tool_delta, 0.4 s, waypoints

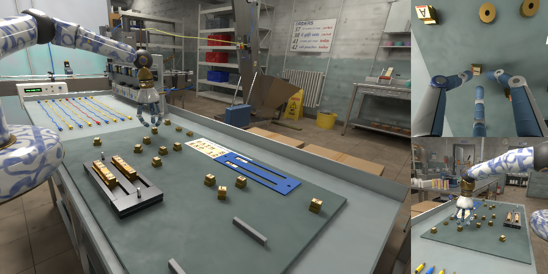R -213 281 894, 9 99 5, 10 4 -99, 29, tips 0 -23 147, 20 11 147, -19 11 147. Base. Camera 346, 2 35 94, 100 -4 0

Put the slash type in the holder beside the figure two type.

R502490501501501506501t500500500i500500500m500500500 B500500500
